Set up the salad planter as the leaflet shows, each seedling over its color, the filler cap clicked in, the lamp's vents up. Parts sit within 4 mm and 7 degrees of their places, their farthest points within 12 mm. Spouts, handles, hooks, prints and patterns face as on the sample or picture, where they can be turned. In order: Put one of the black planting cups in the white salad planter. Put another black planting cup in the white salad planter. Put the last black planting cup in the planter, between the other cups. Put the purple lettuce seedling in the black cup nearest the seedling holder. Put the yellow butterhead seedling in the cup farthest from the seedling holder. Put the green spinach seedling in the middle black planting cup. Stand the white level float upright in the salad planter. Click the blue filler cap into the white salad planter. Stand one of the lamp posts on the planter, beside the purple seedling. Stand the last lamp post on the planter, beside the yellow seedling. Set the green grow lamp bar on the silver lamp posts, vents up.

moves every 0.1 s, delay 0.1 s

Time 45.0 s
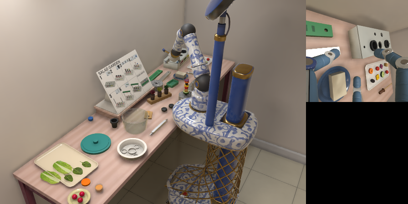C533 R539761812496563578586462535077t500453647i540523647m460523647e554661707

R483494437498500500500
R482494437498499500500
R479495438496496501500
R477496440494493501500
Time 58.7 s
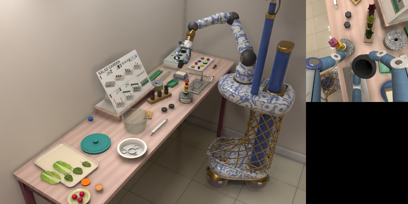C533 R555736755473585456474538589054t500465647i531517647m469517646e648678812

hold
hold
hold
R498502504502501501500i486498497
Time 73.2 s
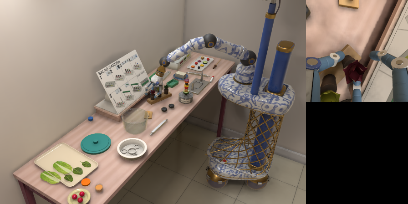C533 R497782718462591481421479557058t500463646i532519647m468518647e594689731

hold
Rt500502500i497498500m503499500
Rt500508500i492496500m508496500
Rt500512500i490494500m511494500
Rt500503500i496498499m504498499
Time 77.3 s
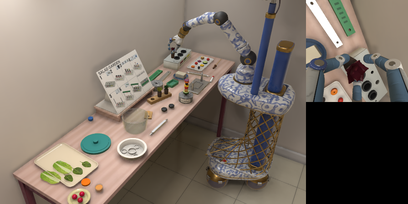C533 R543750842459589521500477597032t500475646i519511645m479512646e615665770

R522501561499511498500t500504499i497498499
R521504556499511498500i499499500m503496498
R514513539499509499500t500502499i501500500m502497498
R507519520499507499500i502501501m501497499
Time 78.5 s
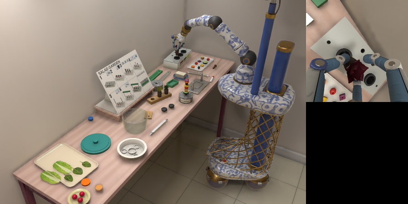C533 R551760866466591526517479596032t500475647i520511646m479513647e610677783

R501522500
R500521500m501499499
R500520500
R500519500
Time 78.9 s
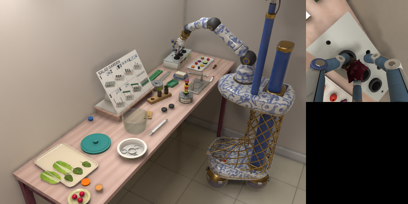C533 R552769866467591526517479596033t500475647i521512647m479513647e609680784

R500517499
R501510500
R501503500
hold
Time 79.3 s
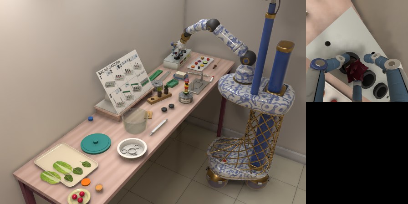C533 R552773866467591526517479596033t500475647i521512647m479513646e609681786

hold
Rt500501500m500499500
Rt500501500
R500500500t500499500m499500500
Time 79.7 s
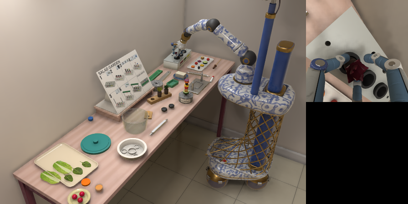C533 R552773866467591526517479596034t500475647i521512647m479513647e609681786

Rt500498500i501501500m499501500
Rt500497500i502501500m498501500
Rt500497500i503502500m498502500
Rt500494500i506503500m495503500
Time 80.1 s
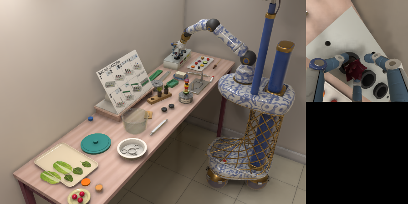C533 R552773866467591526517479596038t500472647i522513647m477514647e609681786

Rt500491500i508504500m493504500
Rt500491499m494503500
Rt500492499
Rt500498500
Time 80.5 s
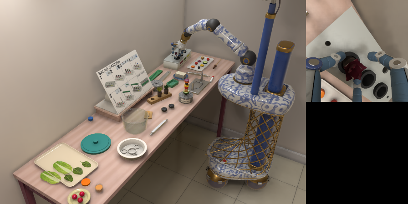C533 R552773866467591526517479596054t500463646i530517647m471518647e609681786

Rt500502500
hold
Rt500502500
hold
hold
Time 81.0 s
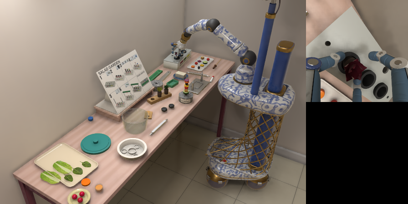C533 R552773866467591526517479596054t500465646i530517647m470518647e609681786

R502489498t500498500i502501500m498501500
R504478495
R505469489500498501500
R503469482501496501500m499500500
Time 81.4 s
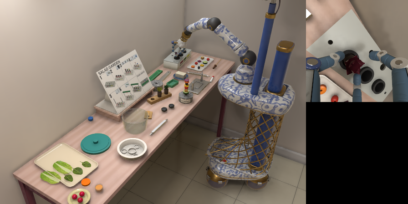C533 R553766864466590526516479596057t500463646i532518647m468519647e611676783

R496476465501491502500
R490485449502486502500
R488493439502484503500
R488498437502484503500
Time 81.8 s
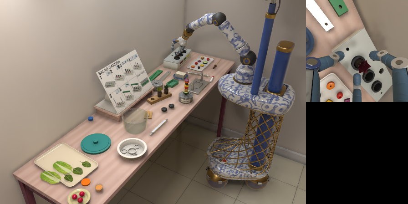C533 R550759845459588522501476597058t500463646i532518647m468519647e618664773

R487500437501483503500
R486500437501483502500e512485481
R487500438501483502500e510488483
R487500438501483502500
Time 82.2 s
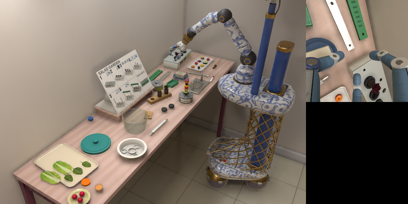C533 R544759818451586514479473594058t500463646i532518647m468518647e624657765

R487500438500483502500
R487500438500483501500
R487500438499483501500
R487500437499482500500
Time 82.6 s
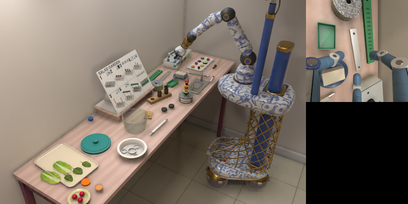C533 R538759792448585502457472586058t500463646i532518647m468518647e627654760

R486499438499482500500
R486500438500483500500
R486500439499483499500
R487500438499483499500
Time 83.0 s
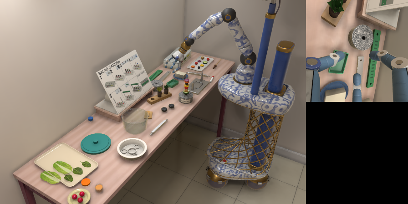C533 R533759766449585489437472573058t500463646i532518647m468518647e625654755

R486499438499483499500
R486499438499483499500
R486499440499483499500
R487500443499484499500
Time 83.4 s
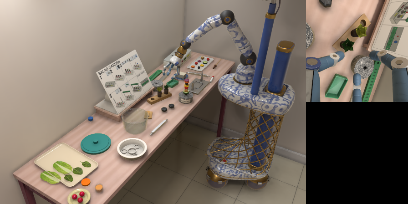C533 R527759740455586477421474556058t500463646i532518647m468518647e621657749

R490500453500487499500
R493499466500491499500e491506486
R496499483
R498499495499498500500
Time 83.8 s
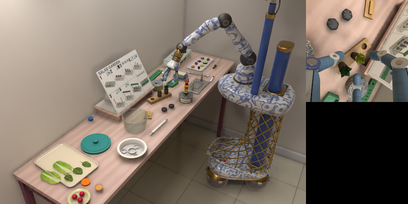C533 R524759724460587471414475544058t500463646i532518647m468518647e617659743

R500500500
hold
R500501500
R494507503
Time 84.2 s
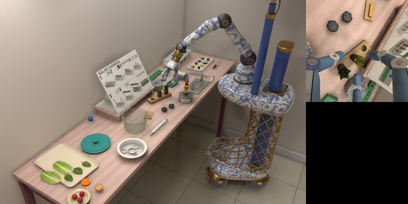C533 R524759724460587470413475544058t500463646i532518647m468518647e617659744

R487514506
R480522509
R477527510
R479528507
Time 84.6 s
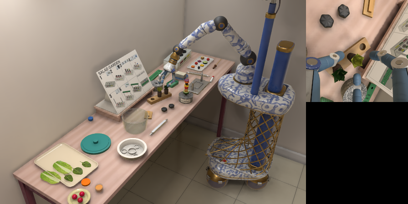C533 R517767727461587470413476543058t500463646i532518647m468518647e608667746

R484526503500500501500
R489523499
R493521498
R495519497
